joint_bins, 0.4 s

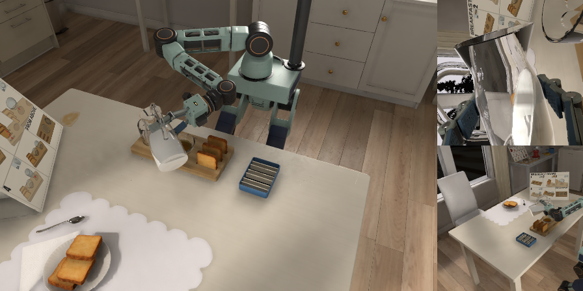R joints 67 89 79 138 5 -101 172, 580 -144 905, 84 -51 -19, -32 -18 -93, 87. Torso joints 238. Base. Camera 1265 389 1646, -66 -30 -68, -41 91 -1

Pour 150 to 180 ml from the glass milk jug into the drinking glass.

135 136 126 130 114 134 131 128 128 128 128 128
